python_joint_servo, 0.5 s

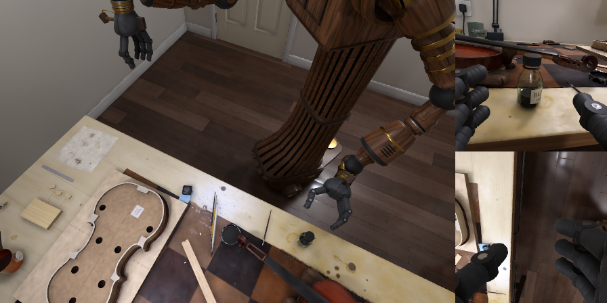R joints 58 -15 56 3 -109 138, 716 -36 320, 8 21 -98, -55 -81 -21, 46, tips 0 -33 145, 23 31 147, 0 31 147, -23 31 147. L joints -44 28 86 69 56 66, 270 562 66, 83 56 1, 56 -83 0, 84, tips 0 52 145, 23 -50 147, 0 -50 147, -23 -50 147. Torso joints 933. Camera 633 699 847, -15 -50 -85, -95 30 0
right.servo_j([1.021, -0.270, 0.981, 0.047, -1.895, 2.407])
right.gripper.move(0.046)
right.move_thumb(0.000, -0.033, 0.145)
right.move_index(0.023, 0.031, 0.147)
right.move_middle(0.000, 0.031, 0.147)
right.move_ring(-0.023, 0.031, 0.147)
left.servo_j([-0.776, 0.488, 1.495, 1.197, 0.976, 1.148])
left.gripper.move(0.084)
left.move_thumb(0.000, 0.052, 0.145)
left.move_index(0.023, -0.050, 0.147)
left.move_middle(0.000, -0.050, 0.147)
left.move_ring(-0.023, -0.050, 0.147)
torso.move(0.933)

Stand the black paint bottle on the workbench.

right.servo_j([1.020, -0.273, 0.982, 0.045, -1.896, 2.408])
right.move_thumb(0.000, -0.032, 0.144)
right.move_index(0.023, 0.031, 0.146)
left.servo_j([-0.822, 0.489, 1.541, 1.205, 0.999, 1.134])
left.gripper.move(0.085)
left.move_thumb(0.000, 0.053, 0.145)
left.move_index(0.023, -0.051, 0.147)
left.move_ring(-0.023, -0.050, 0.146)
